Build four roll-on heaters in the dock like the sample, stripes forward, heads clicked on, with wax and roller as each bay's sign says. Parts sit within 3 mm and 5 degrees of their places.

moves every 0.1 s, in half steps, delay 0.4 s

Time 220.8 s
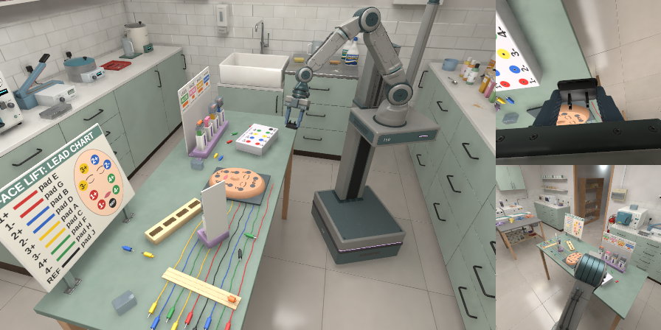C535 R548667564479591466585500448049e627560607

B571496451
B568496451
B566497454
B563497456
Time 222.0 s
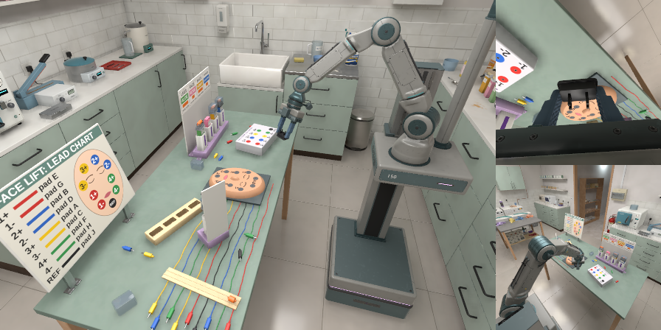C535 R534667542466591478555500417049e624560547

B538499473
R500498500 B534500476
B531500479
B528500481
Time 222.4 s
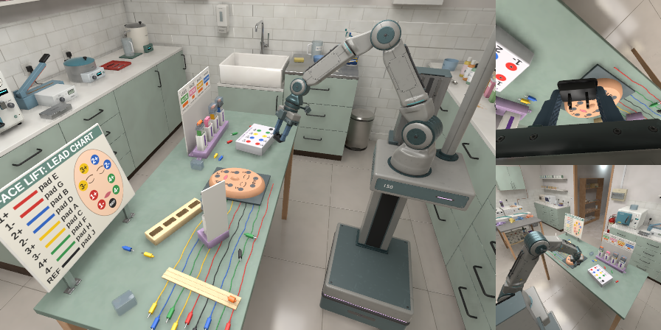C535 R529667537464592481547500412049e619560534

B524500481
R500500500 B521500484
B517500487
B513500489
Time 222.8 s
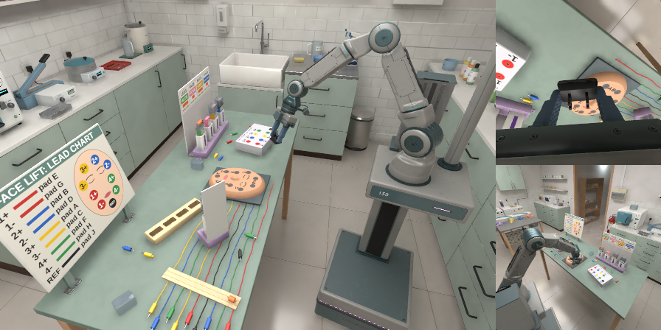C535 R526667534463591484540500408049e615560524

B509500491
B506500493
hold
hold
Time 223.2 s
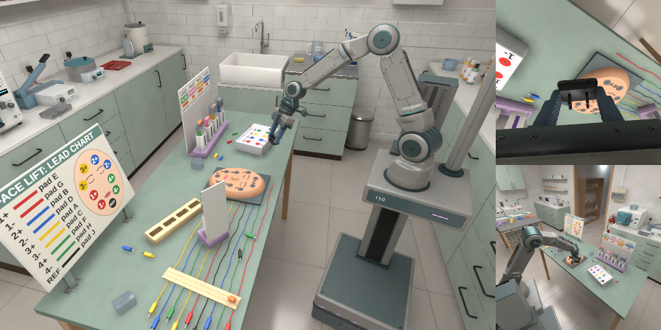C535 R523667532462591485536500407049e612560518

hold
hold
B503500495
B508500488
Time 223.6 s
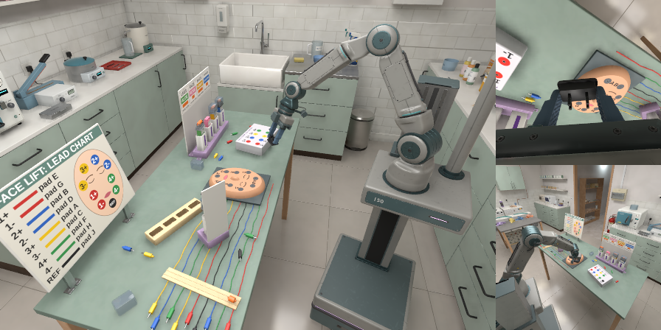C535 R522667531462591486535500406049e611560516

B514500477
B519499468
R500500500 B524499459
R500500502 B529499451
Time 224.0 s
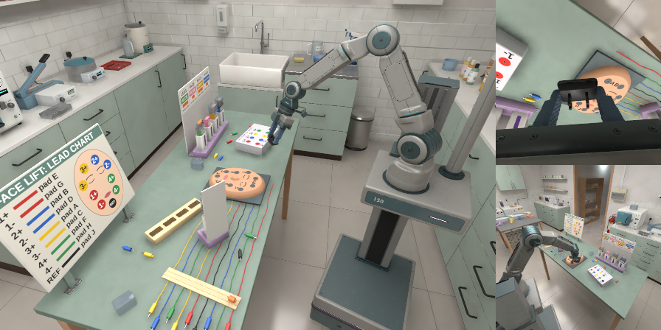C535 R523667532462591486534500406049e611560516

B533498445
R500500500 B537498437
B541497430
B544497426
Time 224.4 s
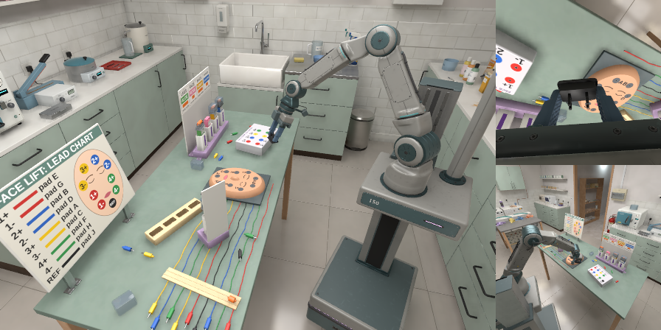C535 R523667537461591489526500403049e610560514

R500500500 B546497420
B548496417
R502500502 B550496413
B552496411
